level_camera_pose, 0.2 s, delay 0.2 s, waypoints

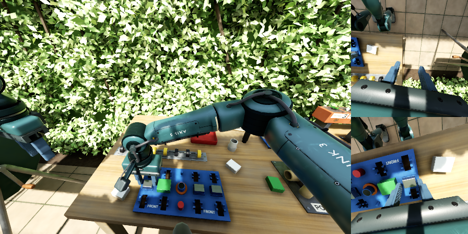R -100 414 231, 0 100 1, -100 0 9, 41. L -388 268 230, 0 100 -1, -97 0 25, 49. Base. Camera 461, 0 53 85, 100 0 0
R475604308500600501400500509041 L403567308500600499403500525049 B500500500

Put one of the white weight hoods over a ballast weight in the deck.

R482597309500600501400500509065 L403567308500600499403500526049
